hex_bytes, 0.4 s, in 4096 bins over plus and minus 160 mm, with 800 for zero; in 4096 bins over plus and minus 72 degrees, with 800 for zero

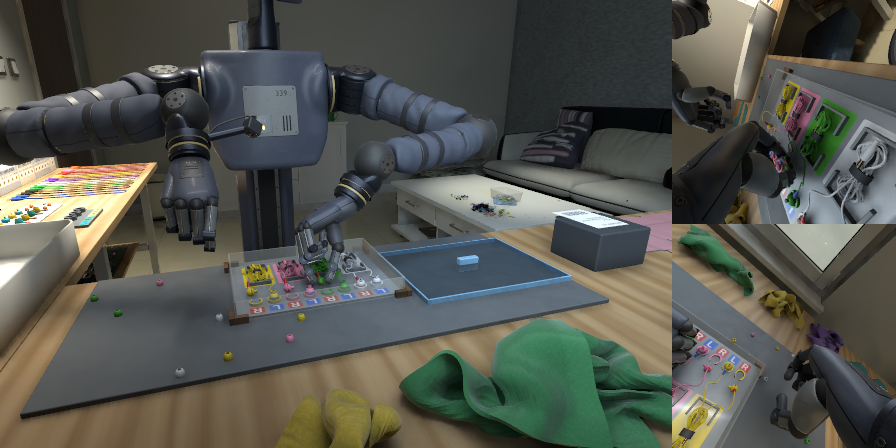R -193 219 573, 0 100 0, 30 0 -96, 11, tips 17 29 106, 17 66 108, 6 43 74, -10 40 66, -21 39 60. L -32 296 635, 4 88 -47, 100 0 9, 2, tips 15 -34 124, 16 -58 125, 7 -44 66, -10 -41 58, -22 -41 53. Base. Camera 324, -1 30 95, 100 2 0

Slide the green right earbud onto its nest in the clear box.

800800800800800800E2A800800800800800800800800800800800800800800800800800800800800800ECE7FC8638137F6799815800800800800800800800800800800800800
